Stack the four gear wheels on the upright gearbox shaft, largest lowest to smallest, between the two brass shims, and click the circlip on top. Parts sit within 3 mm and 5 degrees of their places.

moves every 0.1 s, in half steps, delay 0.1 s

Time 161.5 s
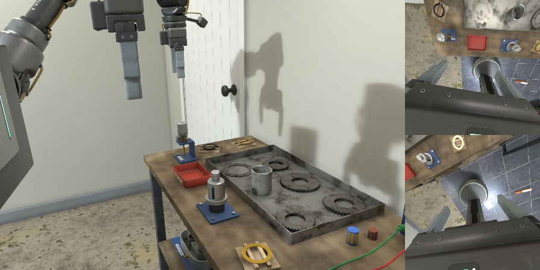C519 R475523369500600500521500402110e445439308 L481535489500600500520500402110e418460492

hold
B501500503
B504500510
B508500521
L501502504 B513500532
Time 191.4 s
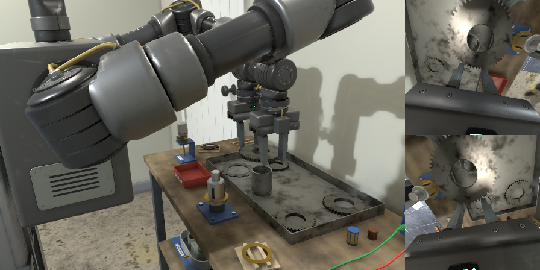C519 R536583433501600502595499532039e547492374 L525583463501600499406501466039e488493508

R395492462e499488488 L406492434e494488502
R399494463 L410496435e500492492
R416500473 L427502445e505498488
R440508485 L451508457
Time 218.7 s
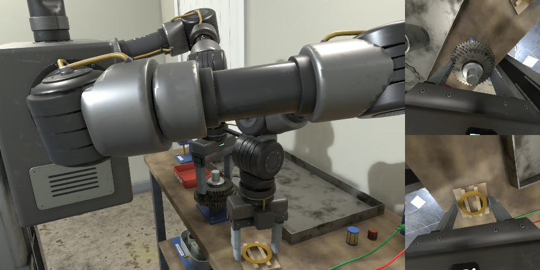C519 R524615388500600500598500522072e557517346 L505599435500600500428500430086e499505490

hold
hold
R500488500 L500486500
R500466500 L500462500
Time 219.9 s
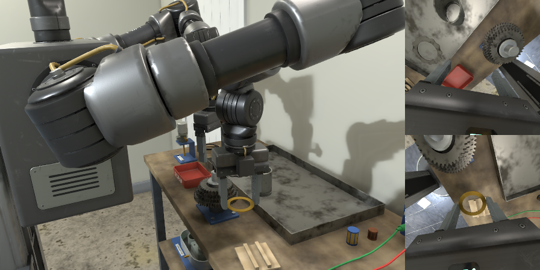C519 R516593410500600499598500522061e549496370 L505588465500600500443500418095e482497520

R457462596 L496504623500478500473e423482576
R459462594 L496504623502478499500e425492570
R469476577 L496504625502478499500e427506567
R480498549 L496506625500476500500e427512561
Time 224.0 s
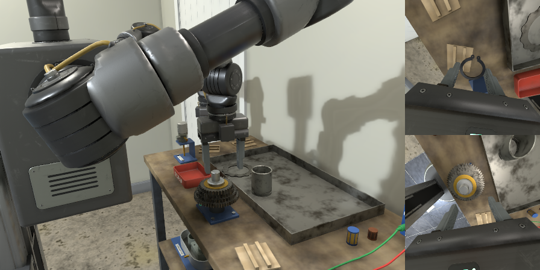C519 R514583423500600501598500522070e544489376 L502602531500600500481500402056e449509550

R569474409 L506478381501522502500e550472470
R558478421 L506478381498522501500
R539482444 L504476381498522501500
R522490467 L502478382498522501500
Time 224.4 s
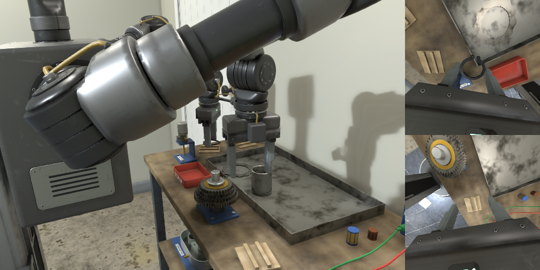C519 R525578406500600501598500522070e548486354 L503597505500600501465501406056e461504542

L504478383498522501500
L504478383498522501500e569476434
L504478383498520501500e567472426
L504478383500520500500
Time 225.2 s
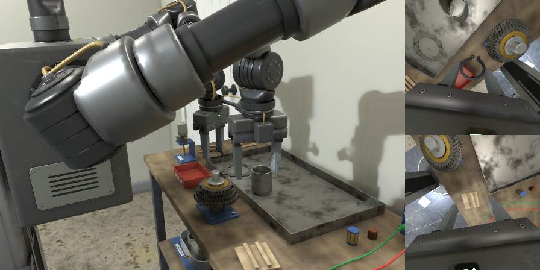C519 R527578405500600500598500522070e548486352 L505587455500600500438500422056e488495509

L503478387500520500500e539476399
L502488406500518500500e529488416
L503506439500512500500e521502445
R501498502 L502512468e513508472
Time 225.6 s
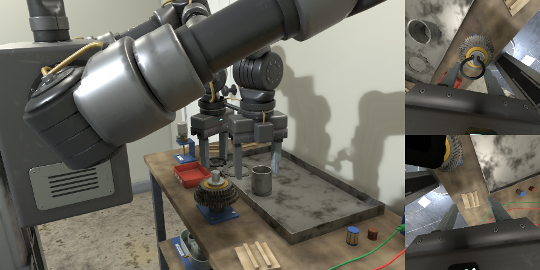C519 R527578405500600500598500522070e548486352 L505585435500600501429500430056e495493491

L500508492
hold
hold
R499500498
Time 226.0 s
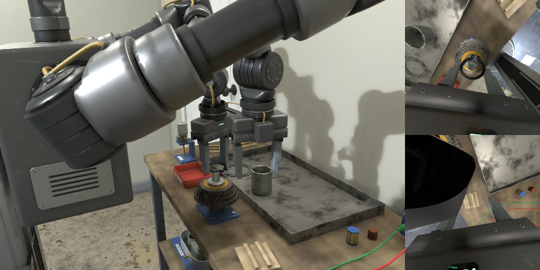C519 R527578405500600500598500522070e548486352 L505586434500600500428500430056e496493490

hold
hold
hold
L500500500
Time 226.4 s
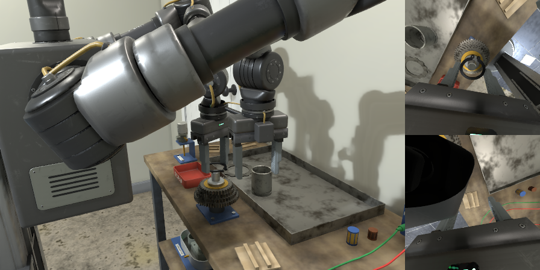C519 R527578405500600500598500522070e548486352 L505586434500600500428500430056e496493490

hold
L500508500
L501524502
L501536504
L501538502
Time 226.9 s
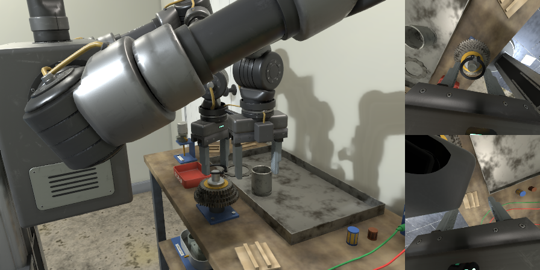C519 R527578405500600500598500522070e548486352 L505589434500600500428500430056e497497490

L500534500
L498524499
L498514501
hold
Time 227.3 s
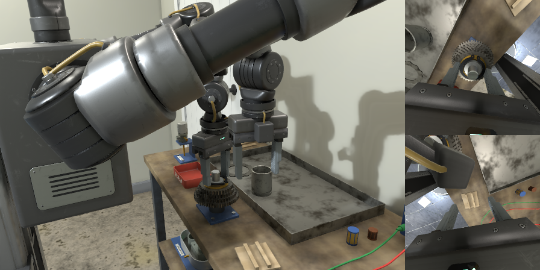C519 R527578405500600500598500522070e548486352 L505596434500600500428500430056e498501489

L500502500
hold
hold
L500500500499500498510
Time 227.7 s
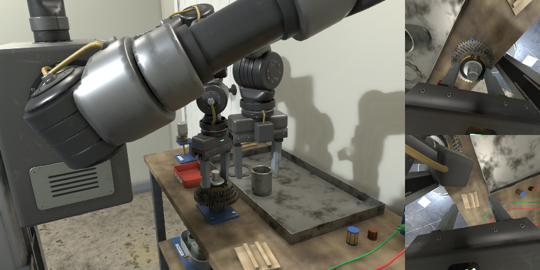C519 R527578405500600500598500522070e548486352 L505596435500600500428500430056e498502489

L500500500499500498506
hold
hold
hold
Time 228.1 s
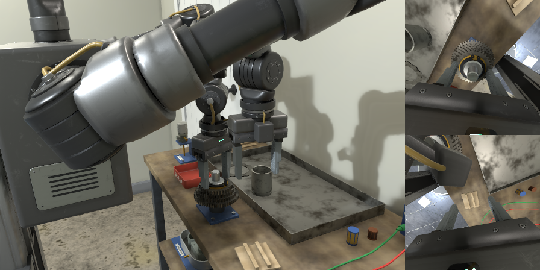C519 R527578405500600500598500522070e548486352 L505596435501600500428500430062e498502489

hold
L500496500
L500492500
L500490500500500500485
hold
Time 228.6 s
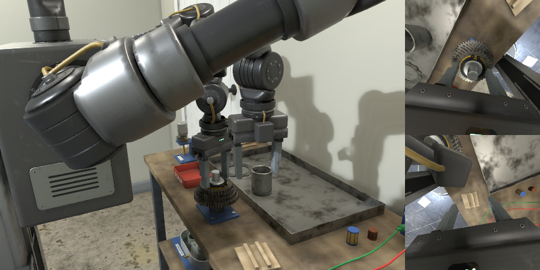C519 R527578405500600500598500522070e548486352 L505595435500600500428500430055e498501490

hold
hold
L500504500
L500510500
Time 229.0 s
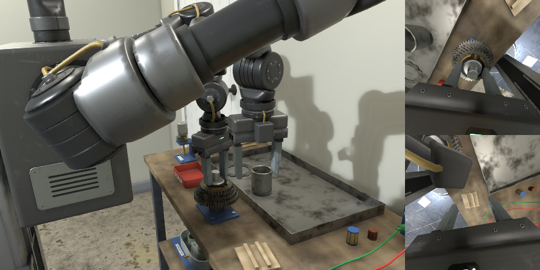C519 R527578405500600500598500522070e548486352 L505595435500600500428500430047e498501490

L500514500
L500516500
L500520500
L500526500
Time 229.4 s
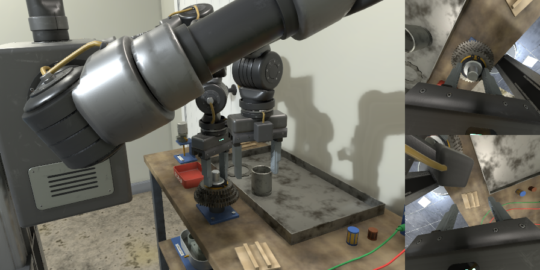C519 R526577405500600500598500522070e548486352 L505596434501600500428501430047e498502490

L500528500
hold
hold
L500512500
L500500500499500502515
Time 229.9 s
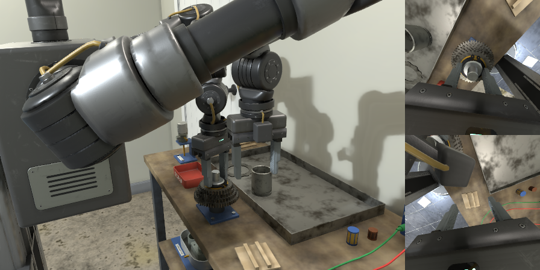C519 R526578405500600500598500522070e548486352 L505596434501600500428501430047e498502490

L500498500
hold
L498498501
hold
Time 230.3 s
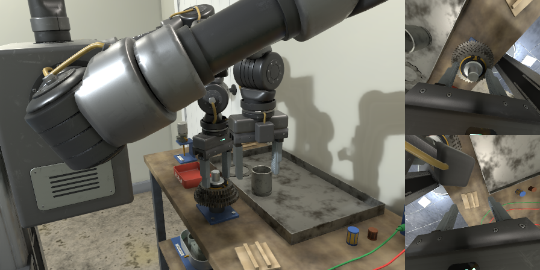C519 R527578405500600500598500522070e548486352 L505596434499600499428499430062e498502490

L500504500
L500508500
L500508500
hold
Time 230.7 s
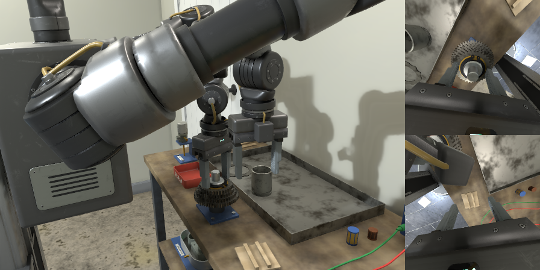C519 R527578405500600500598500522070e548486352 L505597435500600499428499430062e499503490

hold
L500500500502500499483
hold
hold
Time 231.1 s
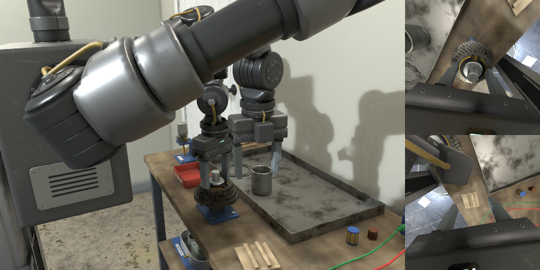C519 R527578405500600500598500522070e548486352 L505597435500600500428500430062e499502489

hold
hold
L501498502
L501496502
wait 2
L501496502499500498513
hold
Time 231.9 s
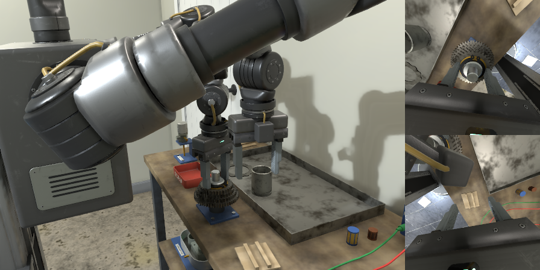C519 R527578405500600500598500522070e548486352 L505597434500600500428500430056e499503490

L501496502500500500500
hold
L499486498
L499462498e489464499
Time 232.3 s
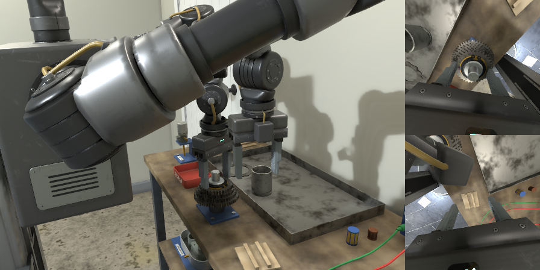C519 R527578405500600500598500522070e548486352 L505596435500600500428500430069e498501490

L496440507
L491424519
L479428545
L464444576
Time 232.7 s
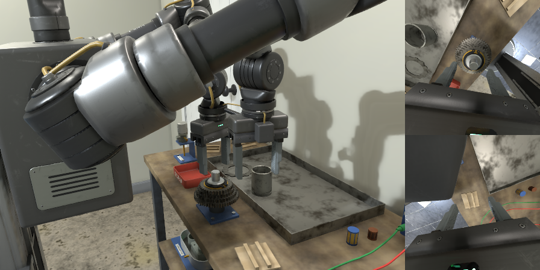C519 R527578405500600500598500522070e548486352 L504582437500600500428500430069e492490496

L457458596
L453464604e427470600
L458472590e431476584
L468478566e446486560
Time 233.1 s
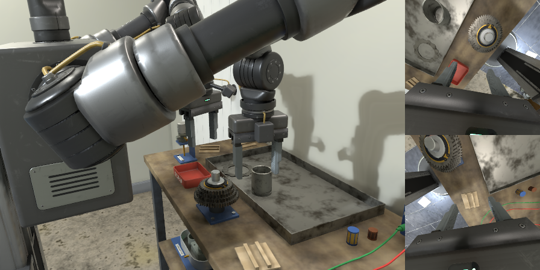C519 R527578405500600500598500522070e548486352 L495574457501600500428500430069e478484515

L483488538e466492536
L494496516
hold
L500500500
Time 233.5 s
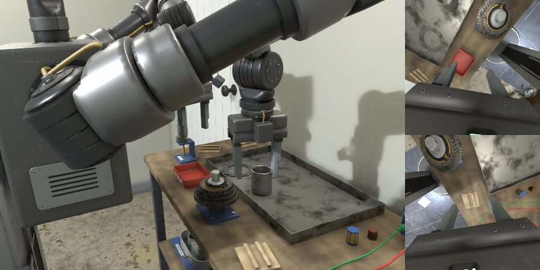C519 R527578405500600500598500522070e548486352 L492571464500600500428500430069e474483520

hold
hold
hold
hold
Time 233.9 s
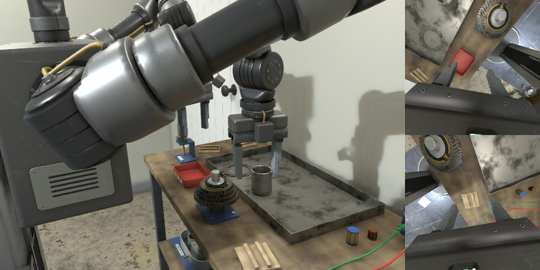C519 R527578405500600500598500522070e548486352 L492571464500600500428500430069e474483520

hold
hold
hold
hold
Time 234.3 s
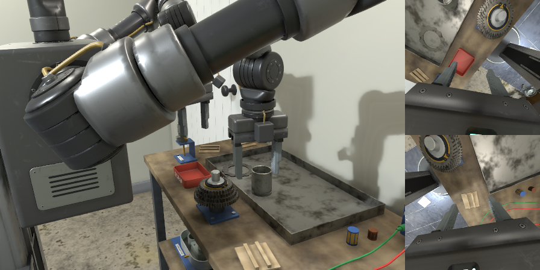C519 R527578405500600500598500522070e548486352 L492571464500600500428500430069e474483520

done
